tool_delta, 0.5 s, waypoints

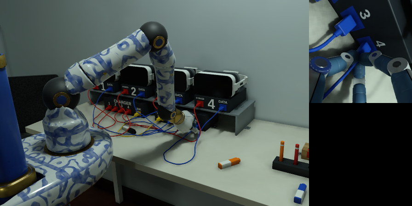R 140 580 1315, 48 58 66, 87 -41 -27, 2, tips 0 -10 147, 5 3 144, -11 3 147. Base. Camera 612, -2 33 94, 100 6 0

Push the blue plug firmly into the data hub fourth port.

R508502511498502500498t500511494i491495495m517493491 B500500500
